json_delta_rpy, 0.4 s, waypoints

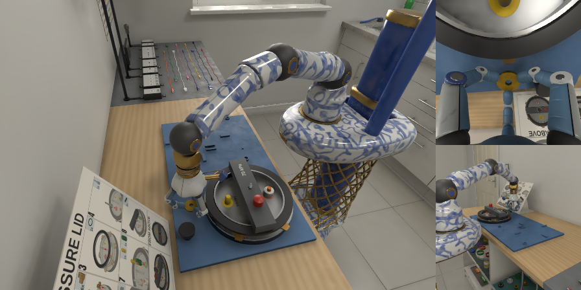R 630 273 44, 0 1 -100, 58 82 1, 33, tips 0 -25 132, 21 12 132, -21 11 132. Base. Camera 675 701 639, -20 -74 -64, -97 25 3

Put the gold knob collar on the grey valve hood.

{"arm": {"position": {"x": -59.9, "y": 2.4, "z": 47.9}, "rotation": {"roll": 0.0, "pitch": 0.3, "yaw": -24.2}, "grip": 0.12, "thumb": {"thumb_x": 0.0, "thumb_y": 7.2, "thumb_z": -3.9}, "index": {"index_x": -9.6, "index_y": -5.9, "index_z": -5.0}, "middle": {"middle_x": 9.7, "middle_y": -5.2, "middle_z": -5.4}}}
